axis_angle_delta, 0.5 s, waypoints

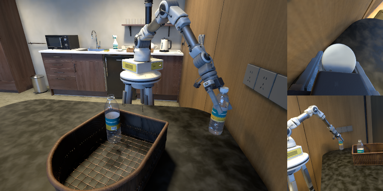R 731 -92 907, 64 -8 -77, -13 -99 0, 58. Camera 967 -730 1209, -73 57 -38, 62 79 1

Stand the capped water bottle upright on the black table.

position: -0.1 0.0 -2.0; rotation: -0.32 -0.91 -0.27 0.1; gripper: 5.4
